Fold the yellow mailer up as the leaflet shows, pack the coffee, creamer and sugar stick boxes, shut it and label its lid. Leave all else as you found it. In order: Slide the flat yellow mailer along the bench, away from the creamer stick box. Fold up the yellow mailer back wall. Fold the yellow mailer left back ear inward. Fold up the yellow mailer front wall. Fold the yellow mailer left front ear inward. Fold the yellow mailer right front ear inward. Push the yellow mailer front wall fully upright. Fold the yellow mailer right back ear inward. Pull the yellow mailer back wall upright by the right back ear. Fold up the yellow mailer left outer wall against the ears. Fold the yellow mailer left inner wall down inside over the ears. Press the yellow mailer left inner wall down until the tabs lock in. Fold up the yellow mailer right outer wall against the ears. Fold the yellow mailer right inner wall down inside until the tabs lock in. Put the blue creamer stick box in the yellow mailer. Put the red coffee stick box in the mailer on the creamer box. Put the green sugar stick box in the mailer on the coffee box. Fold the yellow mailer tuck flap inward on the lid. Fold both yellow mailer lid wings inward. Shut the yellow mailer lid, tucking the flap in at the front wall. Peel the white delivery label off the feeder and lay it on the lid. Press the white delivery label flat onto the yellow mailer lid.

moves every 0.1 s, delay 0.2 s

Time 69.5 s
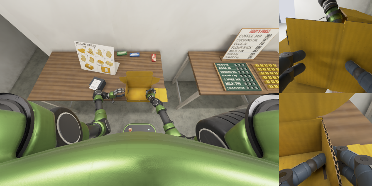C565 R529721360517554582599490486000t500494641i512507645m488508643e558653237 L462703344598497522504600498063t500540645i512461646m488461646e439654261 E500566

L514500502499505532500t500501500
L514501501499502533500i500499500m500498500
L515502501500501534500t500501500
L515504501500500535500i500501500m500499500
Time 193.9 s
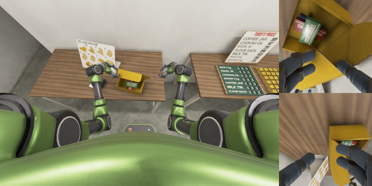C566 R546670377444580521478510403034t500474646i512525646m488525647e557653267 L450670377556580521477490597033t500527645i512476647m488477647e439653267 E500566

R506499501500498500500 L506499494500498500500t500501500 B502514492
R507499501501498500500 L506499494 B502514491
R506499502501498500500 L506499494500498500500 B502513491
R505500501500498500500 L505500494500498500500 B501512493
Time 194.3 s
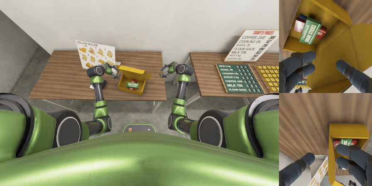C565 R548670377444580519480509403034t500474646i512525646m488525647e559652269 L452670375555580522475490596033t500526646i512476647m488475647e441653265 E500566

R505500500 L505499495 B501510495
R504499499500499500500 L504499496501499500500 B501507496
B500503497
L503499498
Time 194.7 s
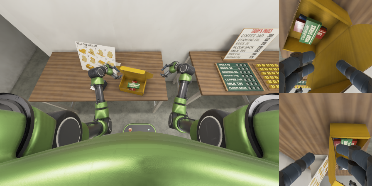C566 R550670378443580518482510402034t500474646i512525646m488525647e559652270 L454670373555580524473490596034t500526645i512475647m488475647e442653262 E500566

R502500499
hold
hold
hold
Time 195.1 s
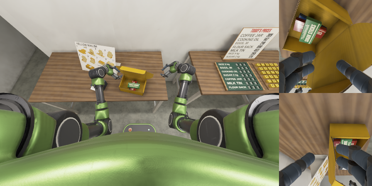C566 R551670378443580518483510402034t500474646i512525646m488525647e559652270 L454670373555580524473489596034t500526645i512475647m488475647e442654261 E500566

hold
B500506496
B501518488
B503533479
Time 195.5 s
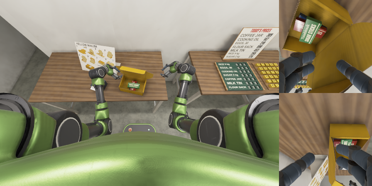C566 R551670378443580518483510402034t500474646i512525646m488525647e560652270 L454670373555580524473489596034t500526645i512475647m488475647e442654261 E500566

B504545472
B505553467
B506558464
B506560462
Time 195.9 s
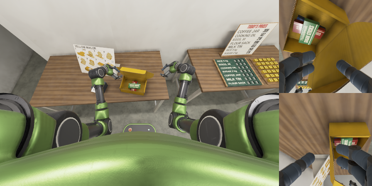C565 R549671378443580518483510402034t500474646i512525646m488525647e557652271 L453670373554580525473489596034t500526645i512475647m488475647e439654261 E500566

B506558463
B505552467
B504543472
B503532479
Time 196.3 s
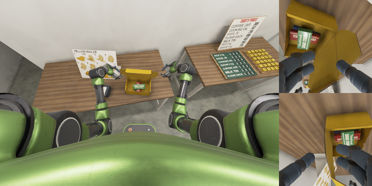C565 R551670378443580518482510402034t500474646i512525646m488525647e560652270 L455670373555580524473489596034t500526645i512475647m488475647e443654261 E500566

B502519488
hold
hold
hold
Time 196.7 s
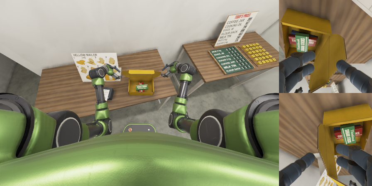C566 R552670378444580518482510402034t500474646i512525646m488525647e562652270 L456670373555580524473490596034t500526645i512475647m488475647e444654261 E500566

hold
hold
hold
hold
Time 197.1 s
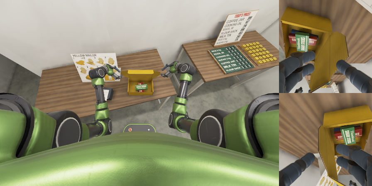C566 R550671378443580518482510402034t500474646i512525646m488525647e558652270 L454670373554580524473489596034t500526645i512475647m488475647e440654261 E500566

hold
hold
R495506503501503500500t500503500i500498500m500497500 L501503515500505501500
R488512507502506500500t500505500i500496500m500495500 L502507529500509501500t500497500i500504500m500504500
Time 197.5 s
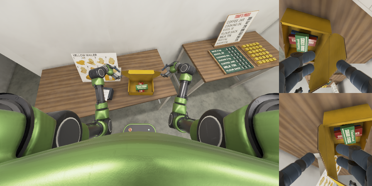C566 R551670378443580518483510402034t500474646i512525646m488525647e560652270 L455670373555580524473489596034t500526645i512475647m488475647e442654261 E500566

R484518509t500505500m500495500 L505513532500509501500t500496500i500505500m500505500
R484518508t500505500i500496500m500495500 L509518523500506500500i500505500m500505500
R486518506i500496500 L513521513t500496500i500504500m500505500
R488516503t500504499i500498500m500497499 L515520506501501500500t500496500i500505500m500505500
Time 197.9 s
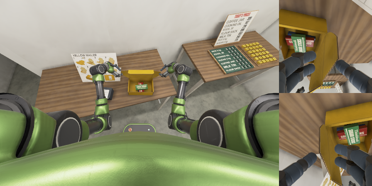C565 R548674381444580522478511403027t500478646i512522646m488521647e558652269 L455672381556581520480489597030t500524645i512478647m488477647e440652270 E500566

R492511501t500513495i500490497m500489496 L512513502t500496500i500505500m500505500
Rt500505500i500496500m500495500 Lt500496500i500505500m500505500
Ri500497501 Lt500496500i500505500m500505500
Rt500500503i500499502m500499502 Lt500496500i500505500m500505500
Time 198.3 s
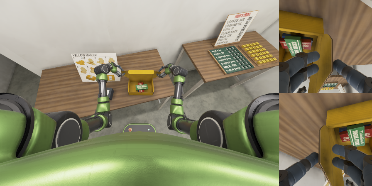C566 R543680382444580522477511403016t500484644i512518646m488516646e557652268 L460679384556581519483489598020t500520645i512483647m488483647e441651271 E500566

Rt500503501i500497501m500496501 L500500499t500496500i500505500m500505500
Rt500505500i500495500m500495500 Lt500496501i500505500m500505500
Rt500506500i500494500m500494500 Lt500496501i500505500m500505500
Rt500503500i500494500m500499500 L500499499t500496500i500505500m500505500
